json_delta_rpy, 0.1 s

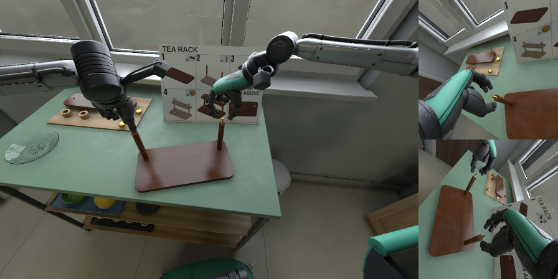R 500 -140 180, 0 0 -100, 54 84 0, 30, tips 15 24 124, 24 69 125, 6 69 125, -10 40 66, -21 39 60. L 502 123 181, 1 0 -100, -92 -38 -1, 30, tips 15 -24 124, 24 -69 125, 7 -69 125, -10 -41 66, -21 -39 59. Base. Head -11 41. Camera 136 -17 493, 65 -15 -75, -20 -98 2

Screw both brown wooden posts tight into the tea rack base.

{"right": {"position": {"x": -0.2, "y": -0.6, "z": -13.0}, "grip": 0.32}, "left": {"position": {"x": 0.0, "y": -0.1, "z": -13.0}}}
